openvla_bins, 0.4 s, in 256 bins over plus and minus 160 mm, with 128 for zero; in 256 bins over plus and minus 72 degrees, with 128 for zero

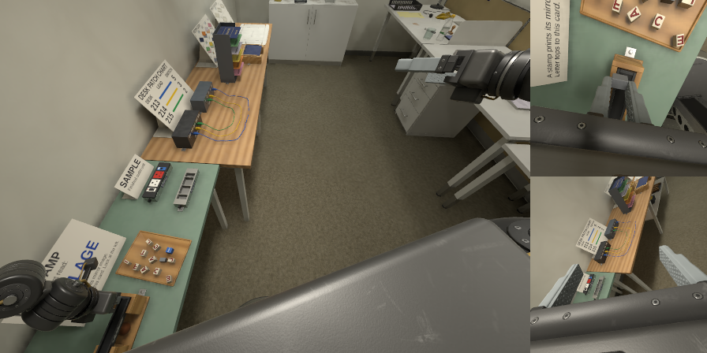R 314 -212 415, -46 -43 78, 87 -5 49, 110. L -454 364 603, -11 49 87, 99 13 5, 21. Camera 844, 0 -60 -80

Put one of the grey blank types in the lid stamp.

128 128 128 128 128 128 255 132 134 123 120 134 123 40
